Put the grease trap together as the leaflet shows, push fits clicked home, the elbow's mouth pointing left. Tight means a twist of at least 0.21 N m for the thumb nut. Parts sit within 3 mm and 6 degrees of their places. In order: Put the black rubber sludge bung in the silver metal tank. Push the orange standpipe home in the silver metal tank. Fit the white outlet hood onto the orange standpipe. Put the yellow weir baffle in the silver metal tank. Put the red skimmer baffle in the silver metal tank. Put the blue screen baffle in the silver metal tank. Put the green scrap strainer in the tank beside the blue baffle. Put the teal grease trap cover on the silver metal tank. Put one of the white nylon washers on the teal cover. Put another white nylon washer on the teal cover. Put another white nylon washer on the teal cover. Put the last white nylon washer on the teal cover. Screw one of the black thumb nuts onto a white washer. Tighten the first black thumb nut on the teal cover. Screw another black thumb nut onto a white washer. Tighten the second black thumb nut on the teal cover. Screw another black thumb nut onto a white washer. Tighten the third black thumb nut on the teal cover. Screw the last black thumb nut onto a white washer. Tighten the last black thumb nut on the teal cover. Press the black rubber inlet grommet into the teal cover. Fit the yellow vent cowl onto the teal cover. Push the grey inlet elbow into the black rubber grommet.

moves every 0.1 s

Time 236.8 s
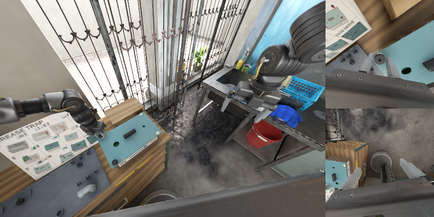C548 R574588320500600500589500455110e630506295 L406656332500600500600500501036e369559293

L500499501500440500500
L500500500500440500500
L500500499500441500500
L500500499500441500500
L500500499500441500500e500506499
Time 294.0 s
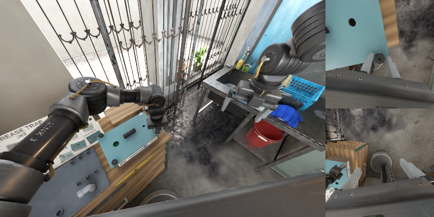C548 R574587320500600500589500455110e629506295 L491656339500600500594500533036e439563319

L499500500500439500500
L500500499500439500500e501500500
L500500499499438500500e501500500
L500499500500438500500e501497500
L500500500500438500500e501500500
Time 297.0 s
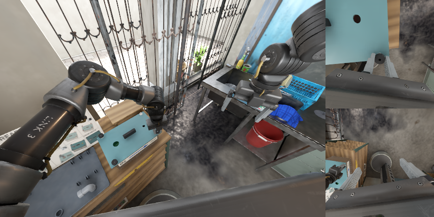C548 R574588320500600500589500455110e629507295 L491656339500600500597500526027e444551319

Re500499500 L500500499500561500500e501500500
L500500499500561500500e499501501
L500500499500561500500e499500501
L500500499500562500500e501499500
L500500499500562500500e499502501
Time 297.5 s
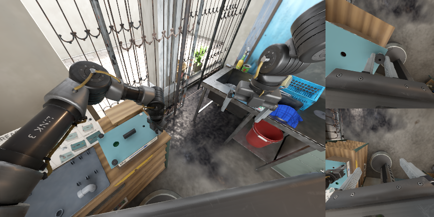C548 R574588320500600500589500455110e629506295 L491656339500600500573500431027e445551319

L500500499500562500500
L500500499500561500500e501499500
L500500499500561500500e499501501
L500500499500562500500e496506501
L500500499500561500500
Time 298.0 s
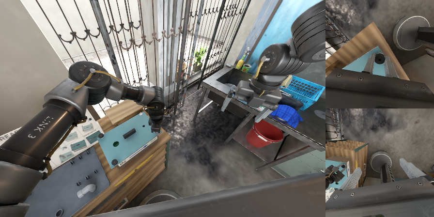C548 R574587320500600500589500455110e629506295 L491656339500600500480500402027e445551319

L500500499500562500500e501499500
L500500499500562500500
L500500499500558500500
L500500499500538500500e505494499
L500500499500518500500
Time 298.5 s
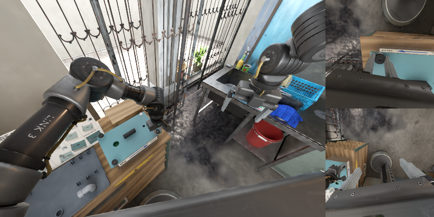C548 R574587320500600500589500455110e629506295 L491656340500600500413500451027e447548319

hold
hold
hold
L500500499500497500510
L500500499500491500509
L500500499500473500500
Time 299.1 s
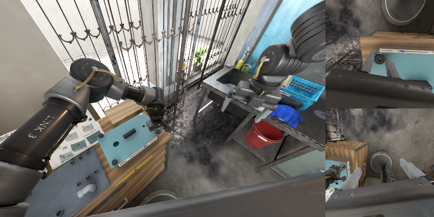C548 R574588320500600500589500455110e629506295 L491656339500600500414500448037e446549319

L500500500500454500500
L500500501500443500500
L500500501500441500500
L500500501500440500500
L499500500500441500500
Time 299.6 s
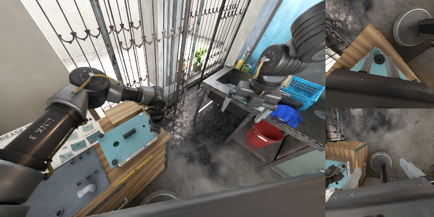C548 R574588320500600500589500455110e629506295 L491656339500600500485500401036e442556319

L499500500500441500500
L500500500501441500500
L500500499500440500500
L500500500500440500500e496512499
L500500500500440500500e500505500
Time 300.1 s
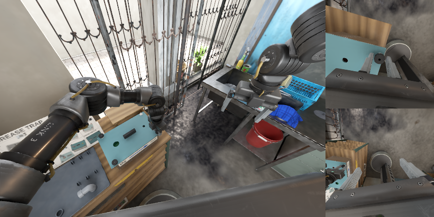C548 R574588320500600500589500455110e629506295 L491656339500600500574500432036e439563319

L500500500500440500500e500499500
L500500500500440500500e500501500
L500500500500440500500e500498500
L500500499500441500500
L500499500500441500500e501497500
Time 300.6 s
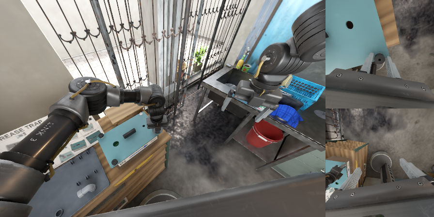C548 R574587320500600500589500455110e629506295 L491656340500600500597500525036e439563319

L500500499500440500500e501500500
L500500500500440500500e501497500
L500501499500441500500e501500500
L500500500500441500500e501500500
L500500500499440500500e499500499
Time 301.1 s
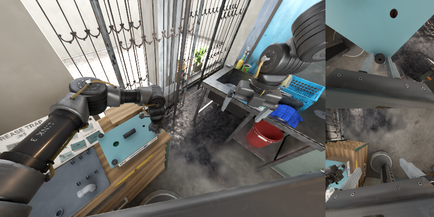C548 R574587320500600500589500455110e629506295 L491656339500600501532500595036e439563319

L500500500499440499500e499502500
L499499500500441500500e500497500
L499500500500441500500
L500500500500440500500e500500500
L500500500500439500500e501501500
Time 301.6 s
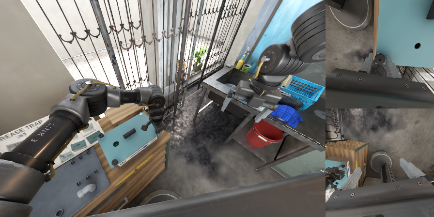C548 R574587320500600500589500455110e629506295 L491656339500600500438500579036e439564319

L500499500500441500500e500497500
L500500499500445500500
L500500500500462500500
L500500500
hold
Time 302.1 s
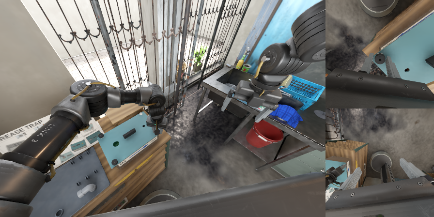C548 R574587320500600500589500455110e629506295 L491656340500600500402500517036e439565319

hold
hold
L500500499500503500464
L500500499500509500500
L500499500500527500500e502490501
L501499500500546499500
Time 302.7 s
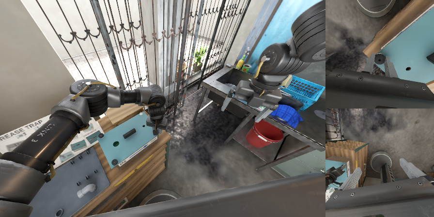C548 R574587320500600500589500455110e630506295 L491656339499600500405499531027e440564319

L501499500500558499500
L501499500500561500500e506482501
L501500500500562500500
L501500500500562500500
L501500500500562500500
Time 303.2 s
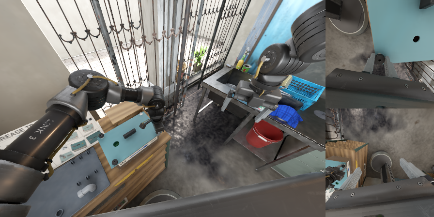C548 R574587320500600500589500455110e630506295 L491656340500600500474500596027e442557319

L501500499500562500500e510480500
L501500499500561500500e508485500
L501500499500561500500e504493500
L501500499500561500500e500500501
L501500499500561500500e502501499
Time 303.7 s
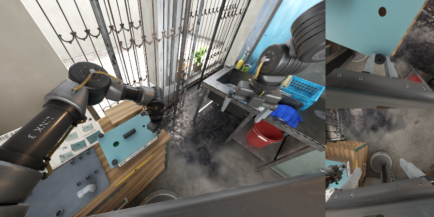C548 R574587320500600500589500455110e629506295 L491656340500600500569500573027e444551319

L501500499500562500500e502499500
L501500499500562500500e501501500
L501500499500562500500e499503501
L501500499501562500500e499501501
L500500499501562500500e501500499
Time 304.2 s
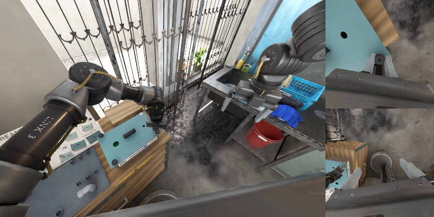C548 R574587320500600500589500455110e629506295 L491656340500600500598500479027e444551319

Re501500500 L500500499501559500500e500501500
L500500499500552500500
L500500499500543500500e500501500
L500500499500536500500e499502501
L500500499500532500500
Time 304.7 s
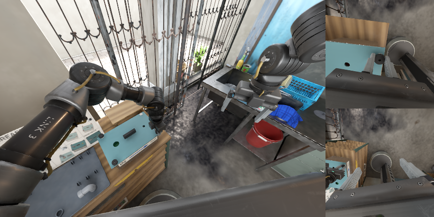C548 R574588320500600500589500455110e629506295 L491657340500600500551500414027e444552319

L500500499500531500500e502497500
L500500499501530500500e500501499
L500500500500496500500e499501501
hold
hold
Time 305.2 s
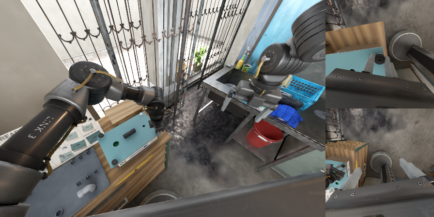C548 R574587320500600500589500455110e629506295 L491656340500600500535500406027e445551319

hold
hold
L500500500500512500500e499501501
L500500499500524500500e499502500
L500500500500532500500
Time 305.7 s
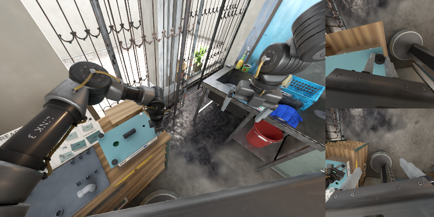C548 R574587320500600500589500455110e629506295 L491656340500600500523500403027e445551319

L500500500500531500500e499502501
L500500500500521500500
hold
hold
L499500500500501500500
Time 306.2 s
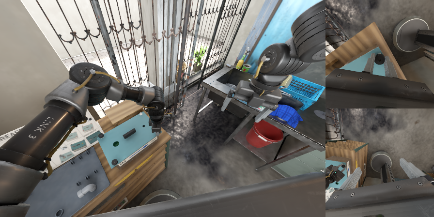C548 R574587320500600500589500455110e629506295 L491656340500600500495500400026e444552319

hold
hold
L500500500500512500500
L500500500500522500500
L500500500500520500500
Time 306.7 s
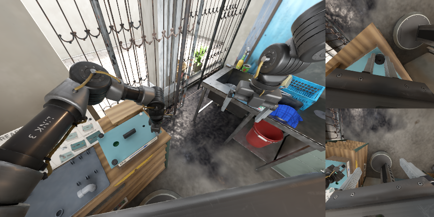C548 R574587320500600500589500455110e629506295 L491656340500600500481500402026e445551319

hold
hold
hold
L499500500500508500500e497504501
L499500500500514500500e496505502
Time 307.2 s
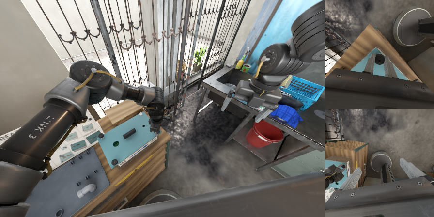C548 R574587320500600500589500455110e629506295 L491656340500600500472500404025e445551319

L499500500500513500500
hold
hold
hold
L499500500500501500511
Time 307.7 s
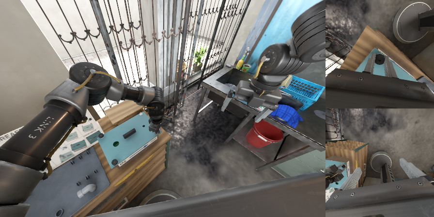C548 R574587320500600500589500455110e629506295 L491657340500600500462500408025e444552319

hold
hold
hold
L501499500
hold
hold
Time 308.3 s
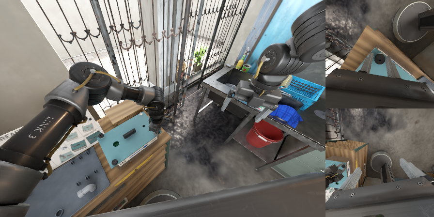C548 R574587320500600500589500455110e629506295 L491656340500600500461500408036e445551319

hold
L499491500
L498480499500499500505
L489469495500494500500
L478466488500487500500
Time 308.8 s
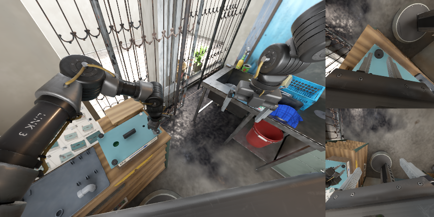C548 R574587320500600500589500455110e629506295 L489648338500600500465500406041e442547319

L463476483500478500500
L453491478500472500500
L448502476499469500500
L448504476499468500500
L449504476499468500500
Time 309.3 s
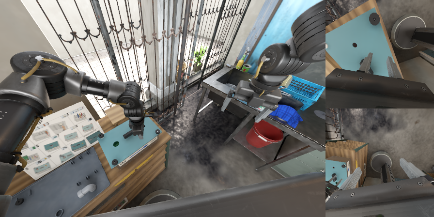C548 R574587320500600500589500455110e630506295 L467645328501600500512500401041e418544318

L450504476500468501500
L449504475500468501500
L448504475500468501500
L448505475499468500500
L449506476499468500500
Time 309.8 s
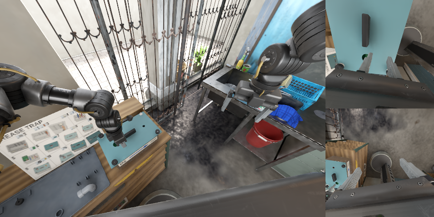C548 R574587320500600500589500455110e630506295 L442647316500600500561500421041e393547310

L449506477499468500500e451503472
L449506476500468500500
L450506476500468500500
L450507475500469500500
L449508476500469500500
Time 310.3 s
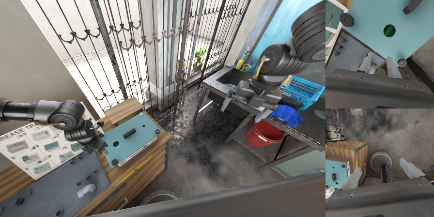C548 R574587320500600500589500455110e629506295 L418650304500600500593500463041e369550293

L448509476500469500500
Re500500499 L449509476500468501500e462504452
L450509476499469501500e465508449
L449509476500468500500e466511441
L449510476500468500500e469511439
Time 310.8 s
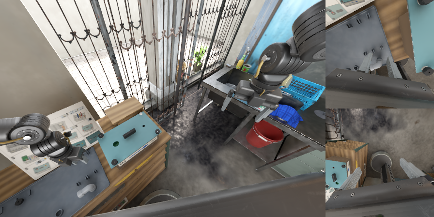C548 R574586320500600500589500455110e629505295 L393654293500600500599500516041e350552268

L449511476500468500500
L449511476500468501500
L449513476500468501500
L449512477500469501500
L449512477500469500500
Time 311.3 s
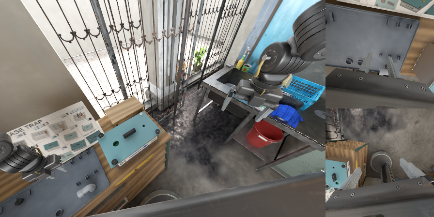C548 R574587320500600500589500455110e629506295 L369660281500600500577500564041e342556241

L449513476500468500500
L450514476500468500500
L448514475500468500500
L449514476500469501500
L449514476500469501500
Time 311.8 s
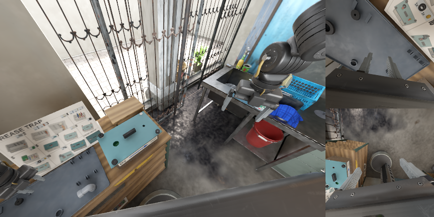C548 R574586320500600500589500455110e630506295 L345666269500600500534500594041e340558223

L450515476500468501500
L449515476500468500500
L451515477500469500500
L453515478500471500500
L462517483500477501500
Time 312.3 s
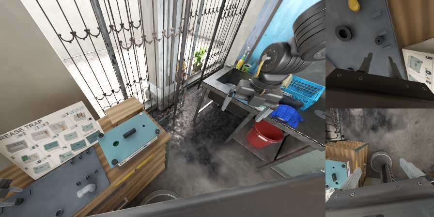C548 R574586320500600500589500455110e630506295 L321674258501600500483500599041e341559220

L471520487500483501500
L485520493500490501500
L494517496
L499510499
hold
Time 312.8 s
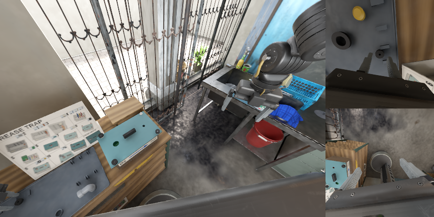C548 R574587320500600500589500455110e630506294 L315681255500600499471501596041e341563225

hold
hold
L501505500
L501510501
L501515500
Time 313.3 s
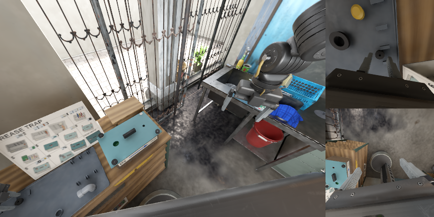C548 R574587320500600500589500455110e629506295 L316684255500600500471500596041e341563226

L500515500
L500513499
L500510500501500500500
hold
L500502500
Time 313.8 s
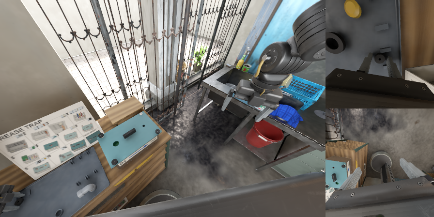C548 R574587320500600500589500455110e629506295 L316689255500600500472500596041e341567230

hold
L500500500500500500460
hold
hold
hold
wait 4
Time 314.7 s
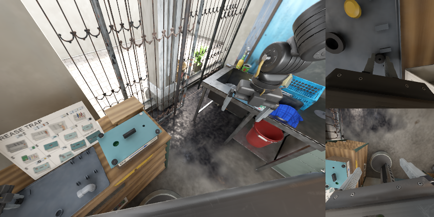C548 R574587320500600500589500455110e629506295 L316689255500600500472500596026e341567230

L501491500
L502480501500499500500
L507465505500497500500
L514457511500495500500
L525458520500493500500
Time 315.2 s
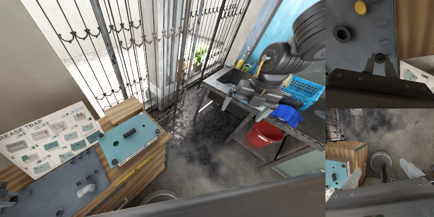C548 R574587320500600500589500455110e630506295 L319675258499600501467499594026e341561222

L535465529499490499500
L541474535499488499500
L544480538500486499500
L546483538500486500500
L546484538500486500500
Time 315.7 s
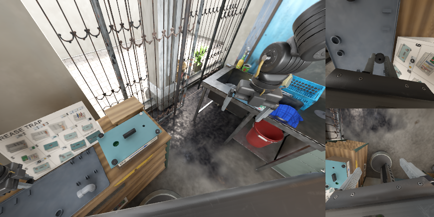C548 R574587320500600500589500455110e630505294 L339664274499600500448500586026e340558224

L546483537500486500500
L546484538500486499500
L546484539500486499500
L545486538499486499500
L545486538500486500500
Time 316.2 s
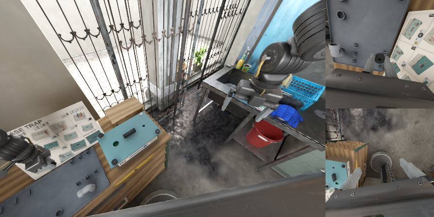C548 R574587320500600500589500455110e629505295 L360657293500600500430500571026e342559240

L546486538500486500500
L547486538500486500500
L546487537500486499500
L547488538500485499500e521495551
L546489538500485499500e525490553
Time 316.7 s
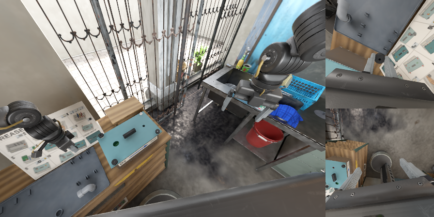C548 R574587320500600500589500455110e629506295 L382651311500600500415500552026e349560263

L546489539500486500500e529484554
L546490538500486500500e532484551
L546489538500486500500e535486549
L547489538500486500500e538487547
L546491537500486500500e540490543
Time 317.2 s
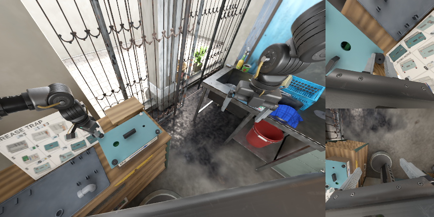C548 R574587320500600500589500455110e629506295 L404646330500600500405500531026e364553288

L546491538500486500500e542493540
L546492538500485499500e545489537
L547492539501485500500e548490535
L546493538501486500500e550494532
Re500501501 L547494537500486500500e551501529
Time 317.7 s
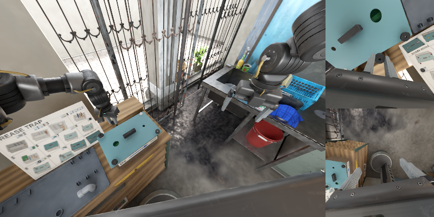C548 R574588320500600500589500455110e629507295 L426643349500600500400500507026e386550306

L546494538500486500500e553502527
L546496539501485500500e558504523
L546494539501486500500
L547496539501486500500
L545499537501486500500
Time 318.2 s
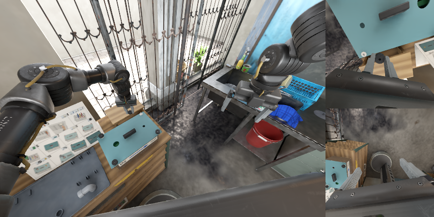C548 R574587320500600500589500455110e630506295 L449640368500600500401500483026e415551318

L541505534500487500500e580513508
L531516525500491500500e570519502
L519523516501495501500e553524497
L508524508e530522496
L501519503501499500500e515518497
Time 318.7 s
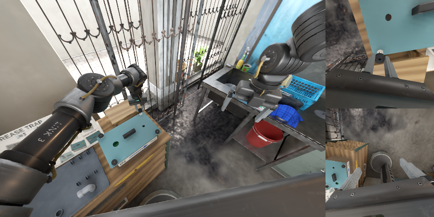C548 R574587320500600500589500455110e629506295 L460648377500600500404500472026e444560319

L498511501e504509499
hold
hold
hold
hold
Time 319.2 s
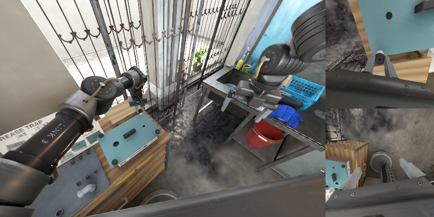C548 R574587320500600500589500455110e629506295 L460650377500600500404500471026e446562318

L499501499
L498503499
L498505499
L499506500
L500506500
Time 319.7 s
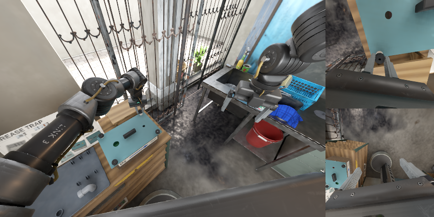C548 R574587320500600500589500455110e630506295 L459652377500600500404500471026e446563318

L501506500
L500505500
L500506499
L500505499
hold
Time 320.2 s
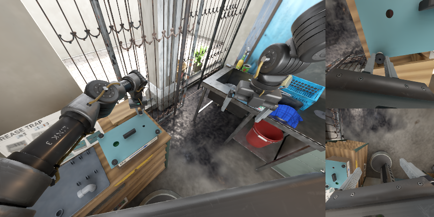C548 R574587320500600500589500455110e630506295 L459655377500600500404500471026e447566318

hold
L500501499500521500500
L500501499499543500500
L500501500500558500500
L500501500500559500500
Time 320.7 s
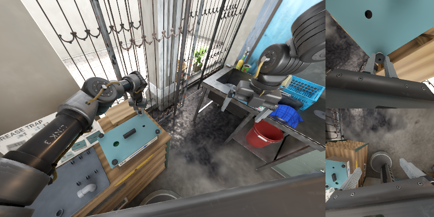C548 R574587320500600500589500455110e630506295 L459655377500600500403500525025e445563319

L500501500500559500500e497495502
L500501500500556501500
L500501500500544500500e501502501
L500501500500531500500
L501501500500521500500
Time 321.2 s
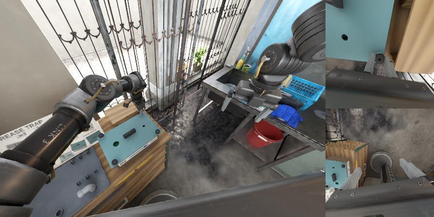C548 R574587320500600500589500455110e629506295 L459654377500600500446500584025e444561319

L501501500500519500500e502502500
L501501500500519500500
L501501499500522500500
L501501499500534500500e500501500
L501501500500547500500e502503499
